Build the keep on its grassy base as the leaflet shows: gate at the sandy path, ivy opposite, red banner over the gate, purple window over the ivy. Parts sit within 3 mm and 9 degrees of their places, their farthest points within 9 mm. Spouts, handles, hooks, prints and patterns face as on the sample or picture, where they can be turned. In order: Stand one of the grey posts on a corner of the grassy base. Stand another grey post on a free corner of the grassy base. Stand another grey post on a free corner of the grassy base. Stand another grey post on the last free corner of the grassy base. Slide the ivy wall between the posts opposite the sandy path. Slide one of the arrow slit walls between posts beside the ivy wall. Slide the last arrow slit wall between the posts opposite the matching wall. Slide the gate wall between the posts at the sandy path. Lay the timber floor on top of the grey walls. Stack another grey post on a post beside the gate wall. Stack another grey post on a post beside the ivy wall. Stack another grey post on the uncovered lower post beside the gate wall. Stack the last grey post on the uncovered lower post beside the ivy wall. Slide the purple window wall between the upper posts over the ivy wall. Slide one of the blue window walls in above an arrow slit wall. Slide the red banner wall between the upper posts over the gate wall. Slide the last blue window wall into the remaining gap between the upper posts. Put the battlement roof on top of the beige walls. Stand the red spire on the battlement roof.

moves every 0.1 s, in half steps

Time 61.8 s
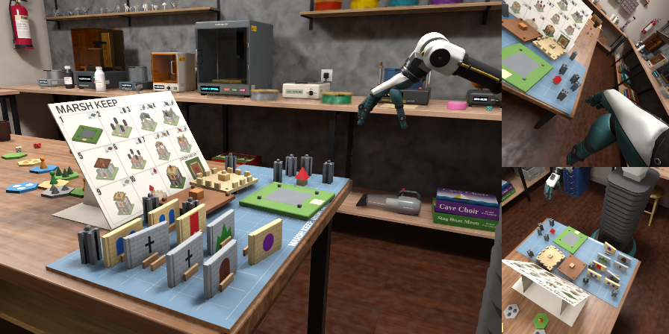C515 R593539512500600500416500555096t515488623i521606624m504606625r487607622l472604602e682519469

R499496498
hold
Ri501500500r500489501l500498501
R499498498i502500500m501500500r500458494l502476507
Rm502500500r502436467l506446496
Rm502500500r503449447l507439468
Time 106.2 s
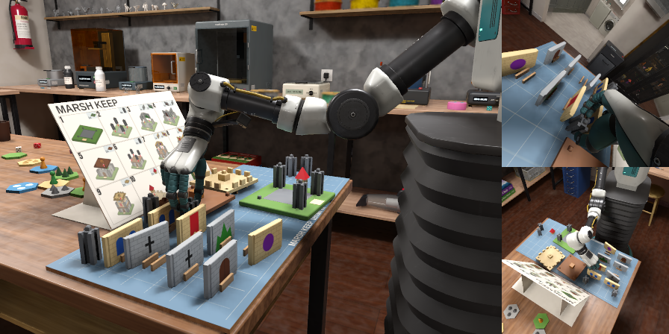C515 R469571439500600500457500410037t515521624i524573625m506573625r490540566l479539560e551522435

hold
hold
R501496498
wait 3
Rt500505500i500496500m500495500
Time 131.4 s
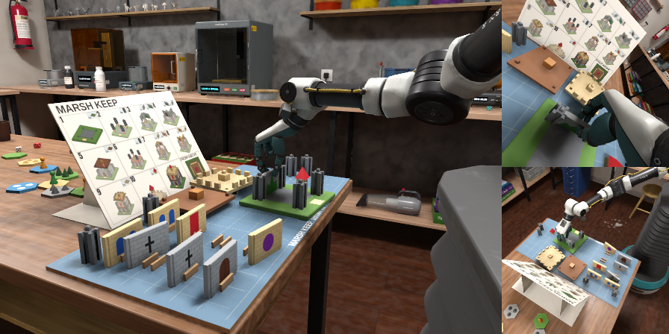C515 R513564485500600501416500554014t515531625i524559626m507560625r490542558l479541553e579507406

R491446466500498500500t500496500i500508500r500500504
R476450439i500505500l500499505
R467468415500498500500t500501500i500501500r499500503
R461484405499496502500l500500504
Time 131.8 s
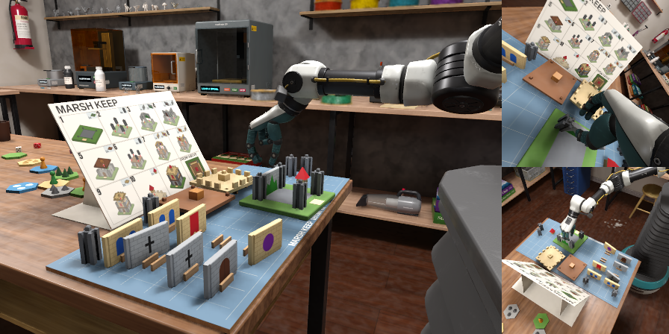C515 R509555473500600501415500553025t515526625i524567625m507566625r490542562l479539557e590503407

R461494401r500500502l500500502
R459496400498496499500
R460498403
R458498402500498500500r500499501l501500501
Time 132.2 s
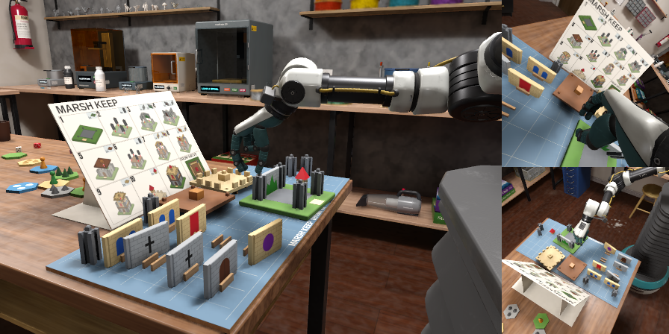C515 R500555452500600501414500550024t515527624i524567625m507566625r490542564l478539559e593508404

R458498402500496500500
R456496401
R458498402500496500500r500499501
R459498400
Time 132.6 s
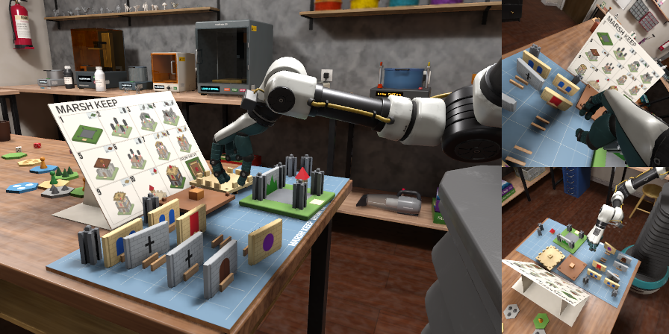C515 R491555431500600501412500548024t515527624i524567625m507566625r490541565l479539560e587523393

R458498402498496499500r500499501
R458498402
R458498402500496500500
R460500403
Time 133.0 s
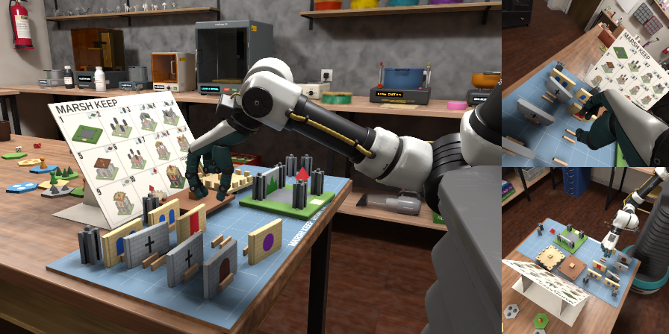C515 R482555410500600500411500546024t515527624i524567625m507566625r490540566l479539560e573537374

R461508407500498500500
R465516414500498500500
R476528441500498500500
R488534469500498500500
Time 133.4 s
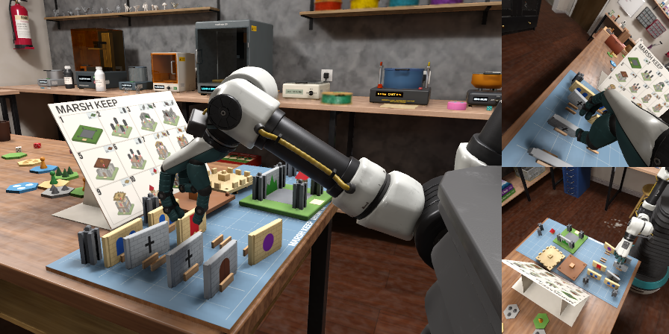C515 R475559393500600501411500545024t515527624i524567625m507566625r490540566l479539560e562544352

R497522489
hold
hold
hold
hold
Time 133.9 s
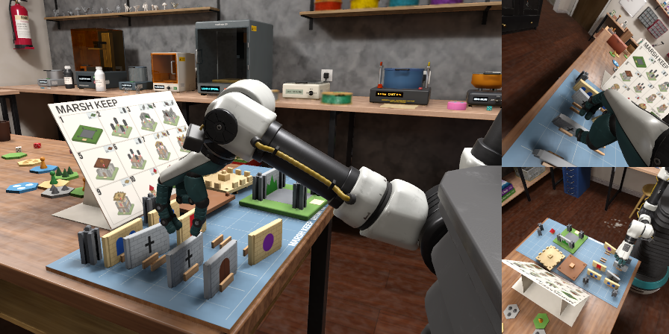C515 R474562392500600501411500545024t515527624i524567625m507566625r490540566l479539560e562544350

R502508499
R502522499498498499500
R502530499
R501530498
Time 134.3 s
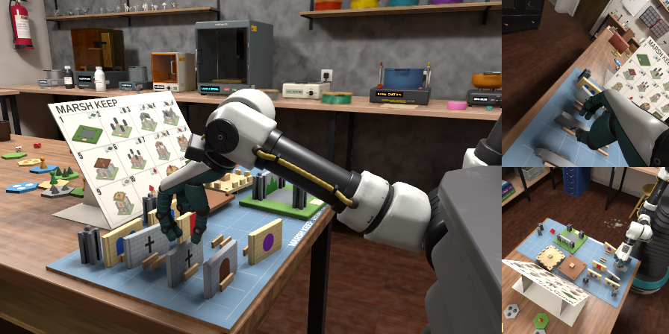C515 R474567392500600500410501544024t515527624i524567625m507566625r490540566l479539560e564545350

R501524498
R501514498
R501506498
hold
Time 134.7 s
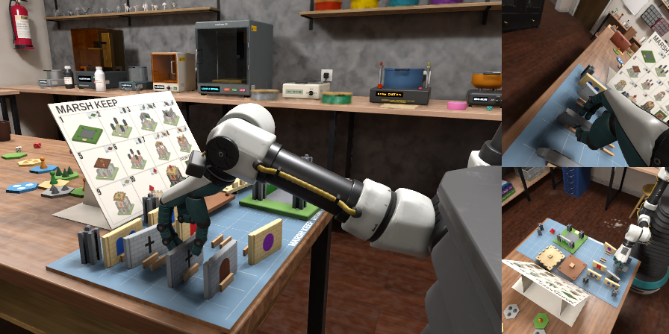C515 R474571392500600500410501544024t515527624i524567625m507566625r490540566l479539560e565545349

hold
hold
hold
R501498498
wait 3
Rt500510500i500490500m499495500
hold
